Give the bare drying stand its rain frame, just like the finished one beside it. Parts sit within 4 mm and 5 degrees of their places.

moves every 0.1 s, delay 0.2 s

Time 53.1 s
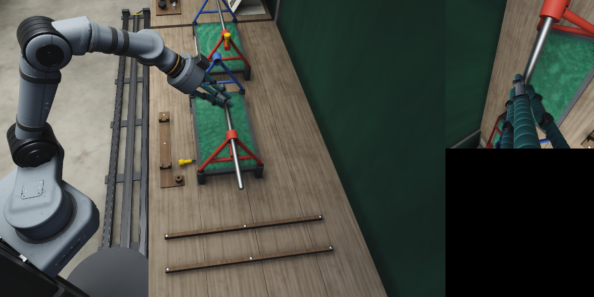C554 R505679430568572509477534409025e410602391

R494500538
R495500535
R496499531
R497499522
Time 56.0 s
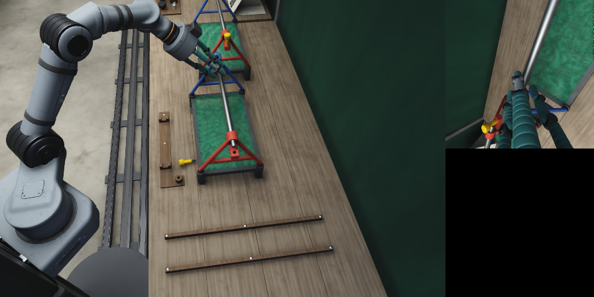C554 R498676462568572510477534409041e412611410

R479509468492501509500
R477519457489501514500
R478527449486500520500
R480533448486499526500
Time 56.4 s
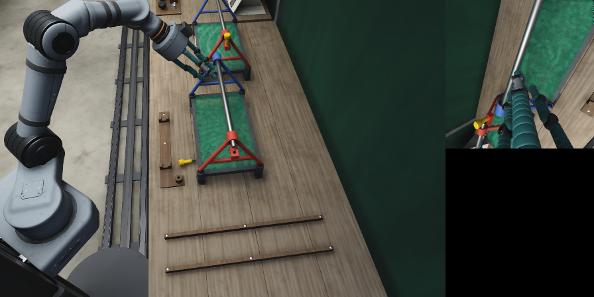C554 R489675453563577505475527407041e407606405

R480536450489498530500
R480537453493497532500
R480534455498496531500
R481532457502496528500
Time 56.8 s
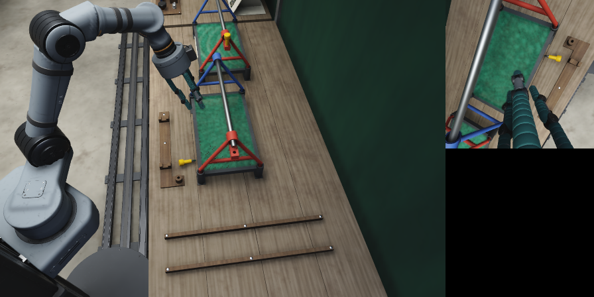C554 R480688431533594489472498404041e415604400

R485530461504497522500
R489527467505498516500
R493522478504499510500
R497516488502500505500
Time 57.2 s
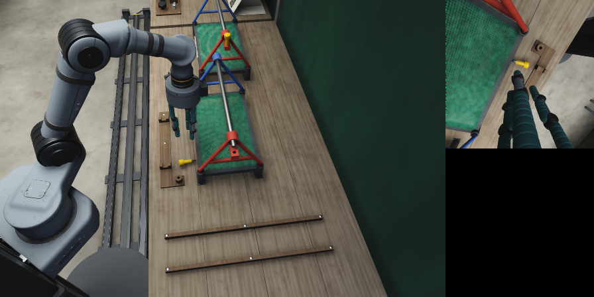C554 R472703412494599490481489402041e431605393

R499511494
hold
hold
hold
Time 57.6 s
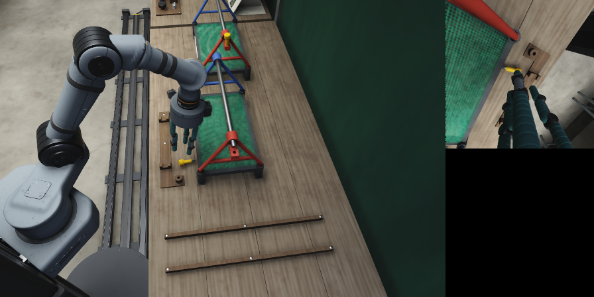C554 R470710406484598494483491402041e437607390

R499504500
R499510500500500500496
R498521500500501500500
R498531500500502500495
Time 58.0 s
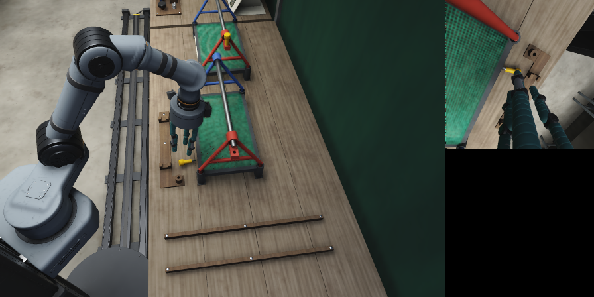C554 R470711405484599494483491402041e437607390

R497532499500502499500
R496528499500501499497
R497521499e503512504
R498515500
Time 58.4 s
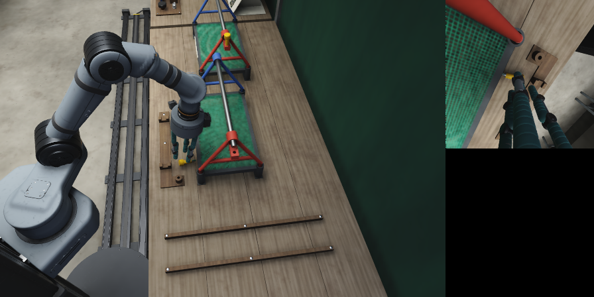C554 R469723405484598494481491402036e440612392

R498511500
R499508499
R500504499
R500501500
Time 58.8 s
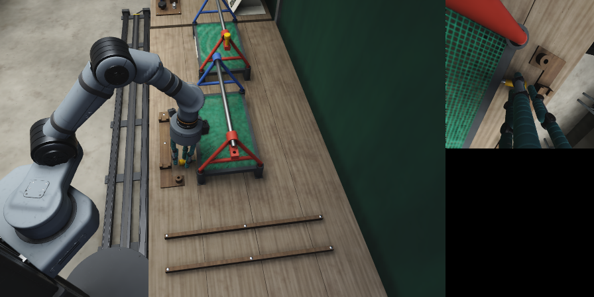C554 R468730405484599494481491402033e442616393

hold
R500500500500500500467
hold
hold
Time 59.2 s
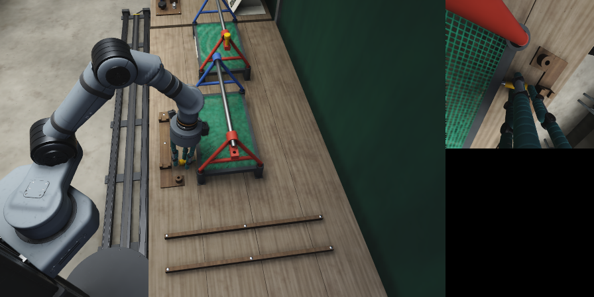C554 R468731405484599494480491402033e442616393

hold
hold
hold
hold
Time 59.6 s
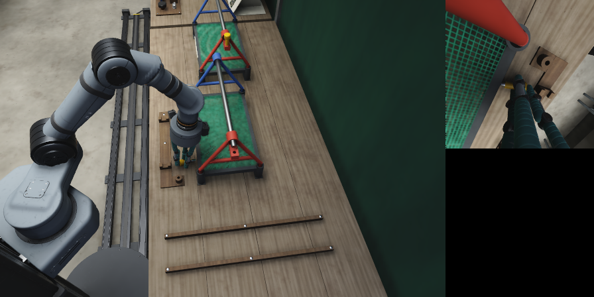C554 R468732405484599494480491402022e442616393

hold
R500494500
R499487499
R497479496500501501500
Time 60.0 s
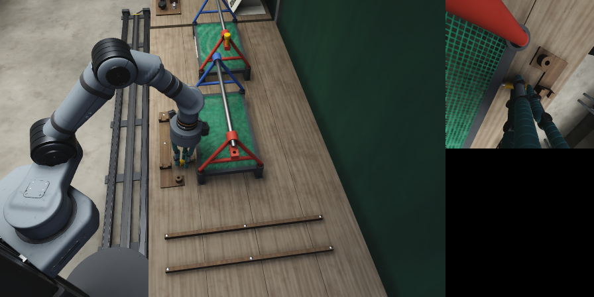C554 R468731405484599494480491402021e442616393

R495473490500504503500
R493468480501510508500
R492465471501517514500
R494464471502522519500
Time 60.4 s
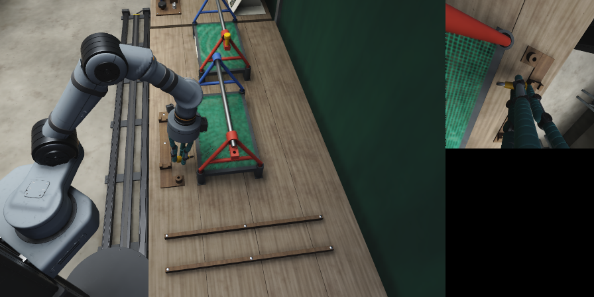C554 R466721402481598495476491403021e439611390

R499465476504525521500
R505467482506527523500
R509470486508527523500
R514471490510528523500
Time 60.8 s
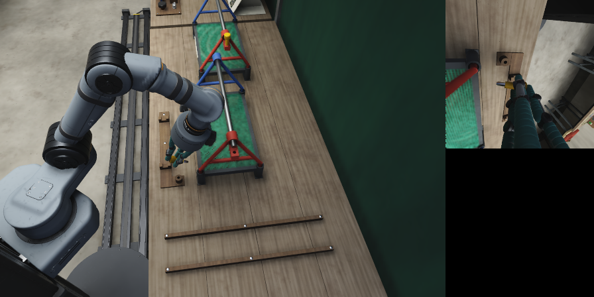C554 R465705390457590510448484416021e446607378

R517471493512528522500
R520472493513527521500
R523473494514527520500
R527473494516527519500
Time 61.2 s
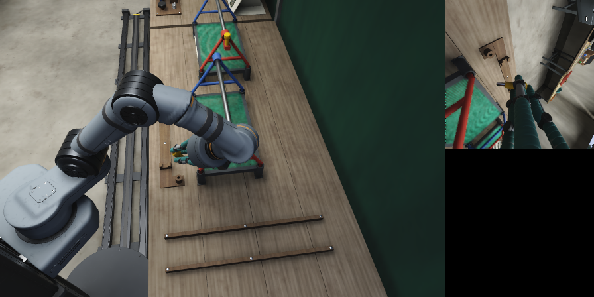C554 R471692386441568543425473440021e463612361

R531472492517526517500
R535472491518525515500
R539472490518525514500
R545471490519524513500
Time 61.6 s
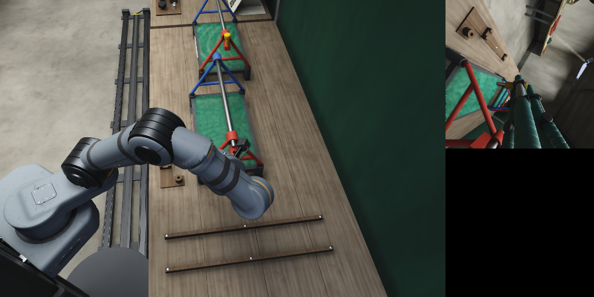C554 R484680383451538578415461465021e473618342

R548473490518521511500
R543481493514517508500
R534489496510512505500
R521497499505507503500
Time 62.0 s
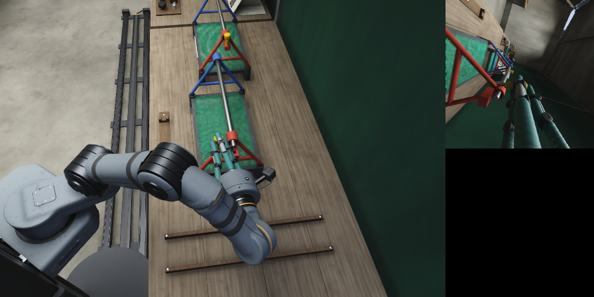C554 R503668379476507597414452482021e479625327

R511503500502504501500
hold
R500502501
hold
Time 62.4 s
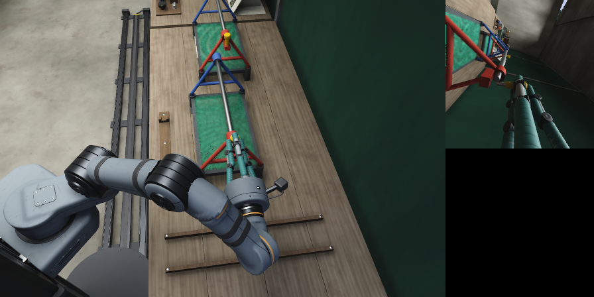C554 R512667379485499599415450487021e482630324

hold
R500500500
R500501500500499501500
R501503501500499502500
R501504501500500503500
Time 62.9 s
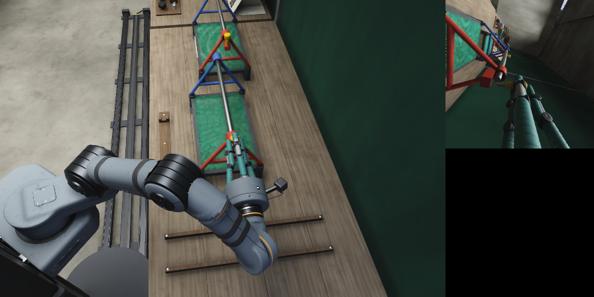C554 R512667379485500599415450487021e482630324

R501505501500500504500
R500505501
R500506501
R500506500
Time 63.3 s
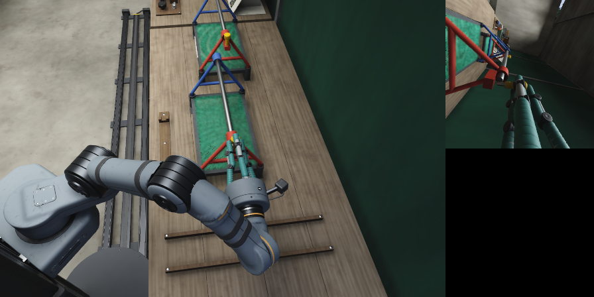C554 R512669379484499599417446486021e483632324

R500500500500500500500
hold
hold
hold
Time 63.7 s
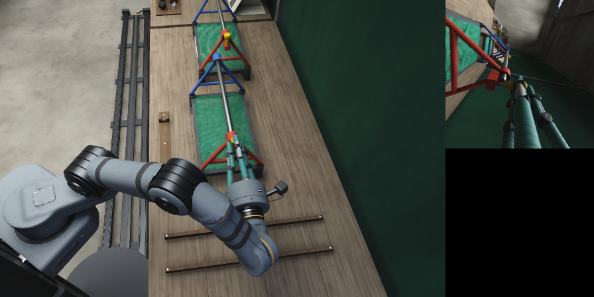C554 R512670379484498599417446486021e483633324

hold
hold
R500500500499500500500
R499497500
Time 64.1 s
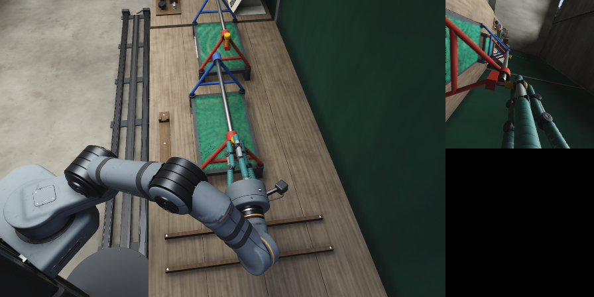C554 R512670380484499599417445486021e483633324

R499495500
R500496500
hold
hold
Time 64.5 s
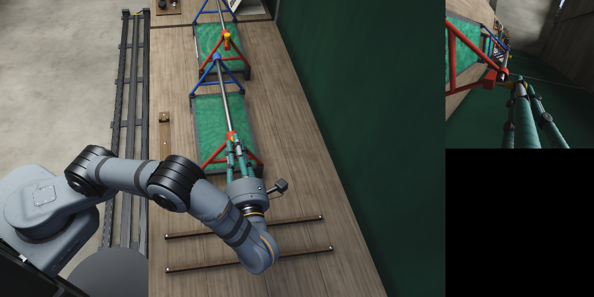C554 R512668380484500599417445487021e482631325

hold
hold
R500501500501500501500
R500502500501500502500
R501503500501500503500
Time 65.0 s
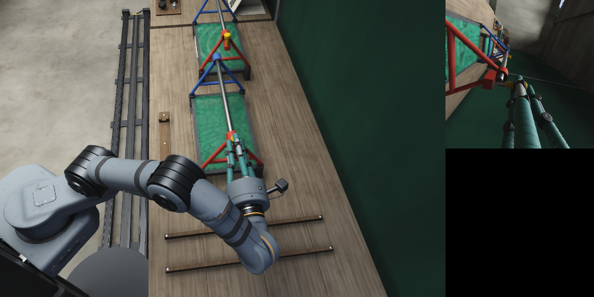C554 R512668380484499599417445486021e482631325

R501504500501501503500
R500504500
R500505500
R500505500
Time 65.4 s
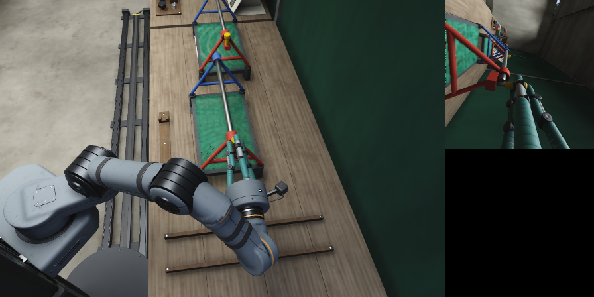C554 R512670380485497599420442486021e483633324

R500505500
R500505500
R500505500
R500505500
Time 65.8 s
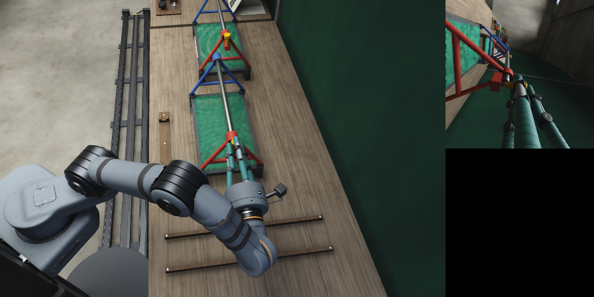C554 R512672379485497599420442486021e484634324

R500504500
R500502500
hold
hold
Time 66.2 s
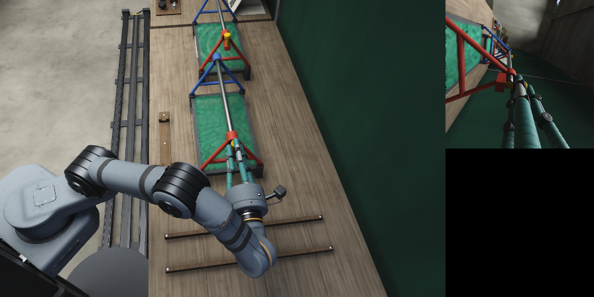C554 R512674379485497599420442486021e484636323

R500501500500500500512
hold
hold
hold
hold
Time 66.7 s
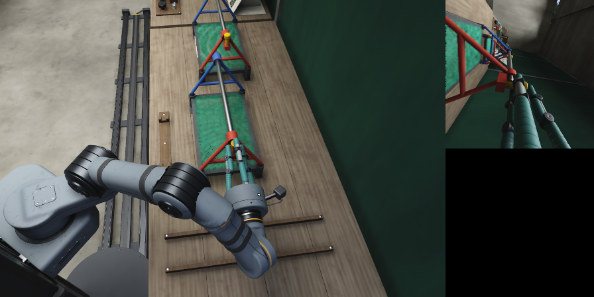C554 R512674379485497599420442486030e484636323

hold
R501500498500500500504
R501500493
R501500488500500500512
R502499483
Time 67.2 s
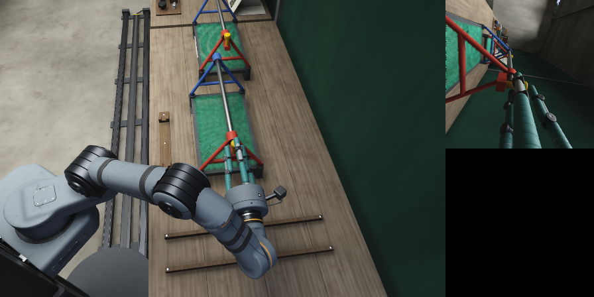C554 R512674379485497599420442486036e484636323

R502498482499499500525
R502494484497499499500
R501490485492499498540
R500488483486498498540
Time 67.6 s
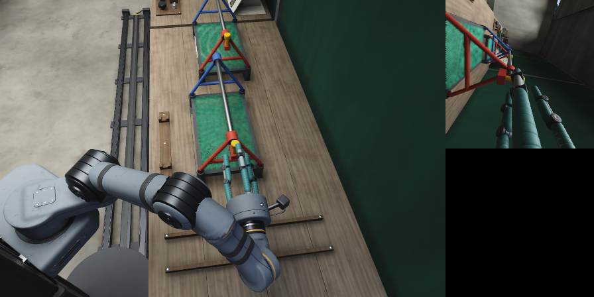C554 R513674372484498599420442486053e485637318

R501487481481498497540
R503486480478500497540
R504485481480501497540
R504483482484502498537
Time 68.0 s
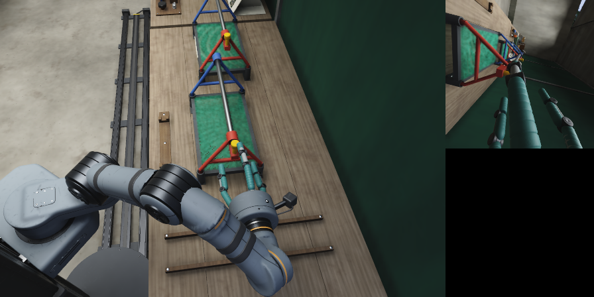C554 R514668364483522596417444498087e481628317

R503486485491502499500
R502492492497501499500
R501497498500500500500
hold
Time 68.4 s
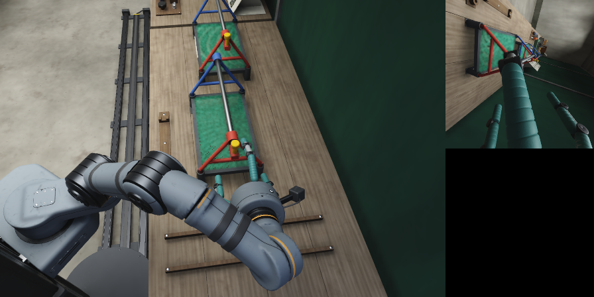C554 R515662356486542590416448512123e475619318

hold
hold
hold
hold
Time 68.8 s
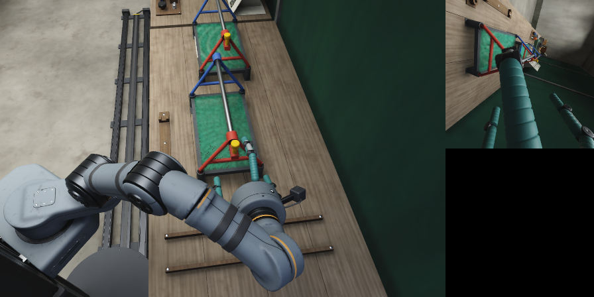C554 R516661356486542590416447512128e475619318

hold
hold
hold
hold
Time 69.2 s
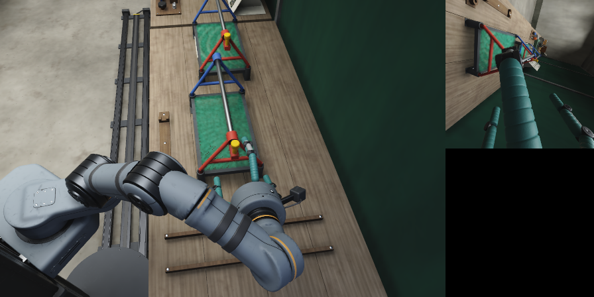C554 R516661356486542590416447512128e475619318

hold
hold
hold
hold
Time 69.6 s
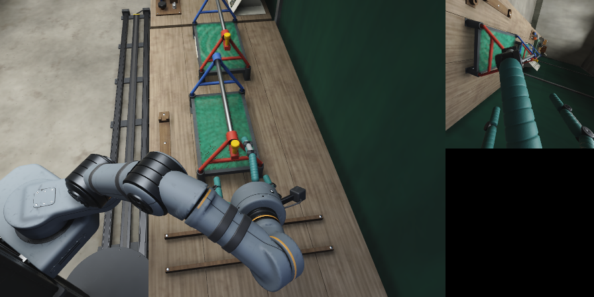C554 R516661356486542590416447512128e475619318

done
